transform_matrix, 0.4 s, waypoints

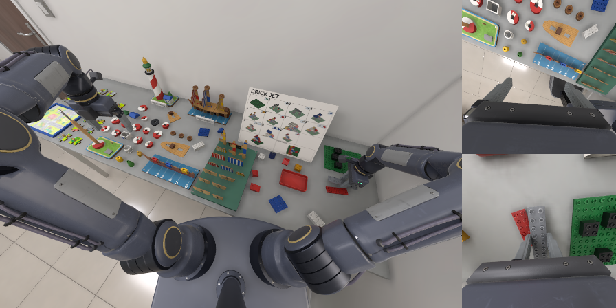R 373 -507 46, 0 0 -100, 96 -29 0, 31. L 415 454 308, 0 0 -100, 0 -100 0, 110. Base. Camera 44 4 716, 56 3 -83, 6 -100 0
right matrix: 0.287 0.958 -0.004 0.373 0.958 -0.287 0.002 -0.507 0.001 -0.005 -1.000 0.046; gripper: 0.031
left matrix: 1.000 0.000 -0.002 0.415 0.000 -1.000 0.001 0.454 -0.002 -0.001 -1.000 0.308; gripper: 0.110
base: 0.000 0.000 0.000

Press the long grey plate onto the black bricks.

right matrix: 0.288 0.958 0.000 0.460 0.958 -0.288 -0.001 -0.550 -0.001 0.000 -1.000 0.059; gripper: 0.000
left matrix: 1.000 0.000 -0.001 0.415 0.000 -1.000 0.001 0.454 -0.001 -0.001 -1.000 0.308
